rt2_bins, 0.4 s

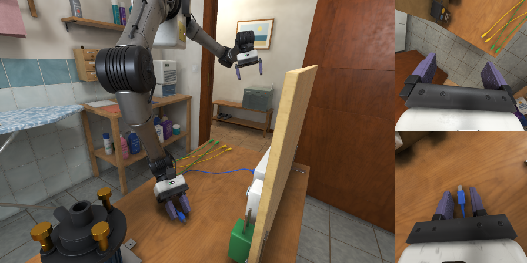R 161 -533 23, 50 -64 -58, -79 -62 1, 36. L 422 -2 394, 19 -33 -92, -94 20 -27, 94. Base. Camera 232 -956 462, -6 93 -37, 100 7 3

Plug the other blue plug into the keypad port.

0 128 128 128 128 128 128 255 128 128 128 128 128 128 0 128 128 128
